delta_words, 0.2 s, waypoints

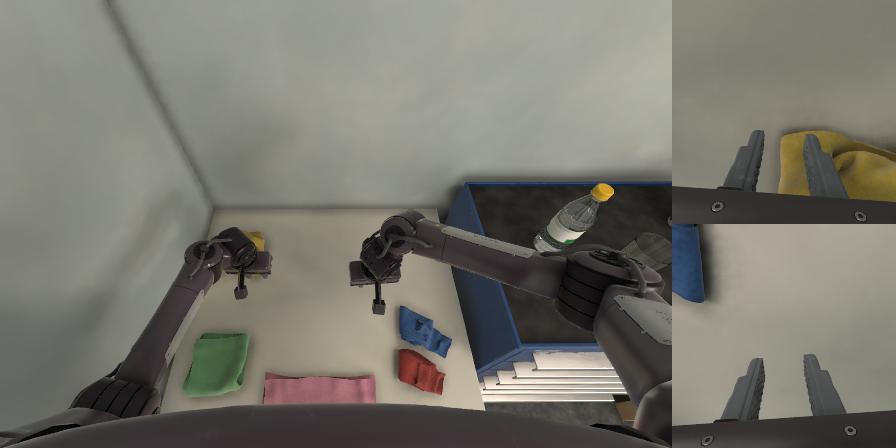R 86 743 345, -1 98 20, -100 0 -8, 34. L -219 789 392, 0 98 17, -100 0 1, 34. Base. Head 0 54. Camera 1641, 0 82 58, 100 0 0

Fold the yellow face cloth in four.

R down 1 L left 31 down 3 away 16 B500500500 E502499
